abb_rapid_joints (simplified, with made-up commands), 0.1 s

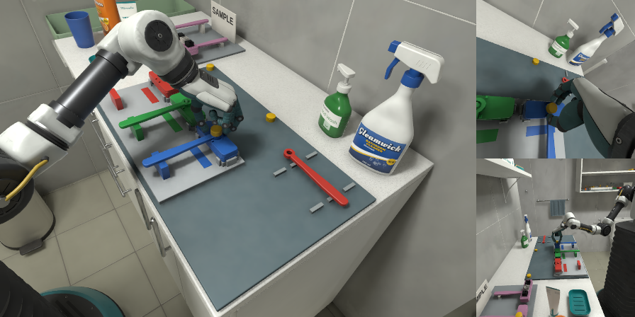R joints 32 -2 81 -28 -87 43, 571 -292 86, -1 1 -100, 68 -73 -1, 27, tips 15 26 124, 24 68 125, 6 68 125, -10 41 65, -22 39 59. Torso joints 449. Base. Camera 190 -593 485, 59 37 -71, 57 -82 4
MoveAbsJ [31.9,-1.7,81.4,-27.6,-87.1,42.6], v10, fine, tool0;
g_MoveTo 27.3;
Set_thumb [14.9,25.7,124.0];
Set_index [24.1,67.7,125.2];
Set_middle [6.1,68.3,125.3];
Set_ring [-9.7,40.7,65.4];
Set_little [-21.7,38.7,59.4];
Set_torso [449.2];
Set_base [0.0,0.0,0.0];

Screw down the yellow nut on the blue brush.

MoveAbsJ [28.5,4.2,89.6,-8.1,-83.4,18.1], v800, fine, tool0;
g_MoveTo 27.6;
Set_thumb [14.8,25.5,124.0];
Set_middle [6.0,67.6,125.2];
Set_ring [-9.7,40.7,65.6];
Set_little [-21.5,38.7,59.4];
Set_base [0.0,-0.1,0.0];
